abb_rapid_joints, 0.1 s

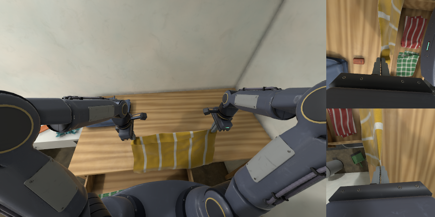R joints -12 14 -29 114 -11 49 -100, 387 -305 1019, 0 7 -100, 100 1 0, 2. L joints -43 24 -30 118 -3 44 -74, 386 111 1018, 0 -11 -99, -100 0 0, 2. Torso joints 584. Base. Head -6 49. Camera 66 -8 1596, 65 -6 -76, -10 -100 0
T_ROB_R: MoveAbsJ [-11.9,13.8,-28.9,114.4,-11.1,49.1,-99.5], vmax, fine, tool0;
T_ROB_R: g_MoveTo 2.4;
T_ROB_L: MoveAbsJ [-42.8,24.0,-30.3,117.8,-2.6,44.0,-73.7], vmax, fine, tool0;
T_ROB_L: g_MoveTo 2.0;
Set_torso [584.0];
Set_base [0.0,0.0,0.0];
Set_head [-5.6,48.8];

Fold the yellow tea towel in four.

T_ROB_R: MoveAbsJ [-9.9,18.9,-27.6,110.6,-8.5,46.9,-101.1], vmax, fine, tool0;
T_ROB_R: g_MoveTo 1.0;
T_ROB_L: MoveAbsJ [-38.9,28.2,-28.8,114.1,-0.9,42.3,-76.7], vmax, fine, tool0;
T_ROB_L: g_MoveTo 0.4;
